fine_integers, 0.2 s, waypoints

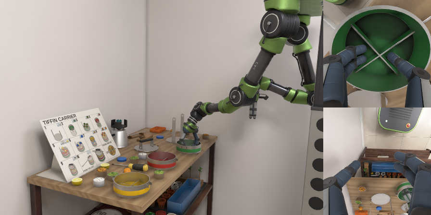R 282 -222 1035, 0 0 -100, -26 97 0, 65, tips 0 -42 145, 12 40 146, -12 40 146. L 580 42 848, 0 0 -100, 62 79 0, 40, tips 0 29 145, 12 -28 147, -12 -28 147. Base. Camera -164 1537 1342, 53 -83 -15, -84 -54 2
28192,-22174,103541,4092,-31145,17,6519,0,-4186,14525,1152,4043,14641,-1151,4043,14641,57980,4216,84812,10286,29643,-46,3997,0,2875,14521,1152,-2832,14669,-1151,-2832,14669,0,0,0

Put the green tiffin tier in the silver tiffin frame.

28190,-22186,103535,4092,-31141,17,6564,0,-4248,14501,1151,4080,14643,-1152,4080,14643,57938,4180,84357,10285,29636,-52,4009,0,2902,14526,1152,-2807,14618,-1152,-2807,14618,0,0,0
